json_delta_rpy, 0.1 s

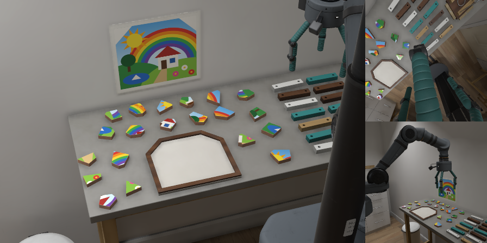R 609 -159 1085, 0 0 -100, 0 -100 0, 128. Base. Camera -497 491 1947, 74 -19 -64, -27 -96 -2

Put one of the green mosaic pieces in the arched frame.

{"base": {"forward": 2.0, "left": 0.0, "turn_left": 0.0}}
